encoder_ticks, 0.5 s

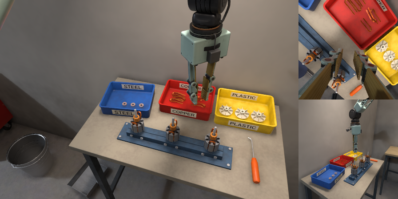R joints 32 48 84 -4 49 -52, 774 -476 172, -4 -3 -100, 39 -92 1, 33. Torso joints 210. Base. Camera 212 -343 701, 72 6 -69, 3 -100 -6
2408,2591,3007,2008,2610,1455,33,210,0,0,2048

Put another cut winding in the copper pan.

2463,2560,3083,2030,2561,1634,33,210,0,0,2048
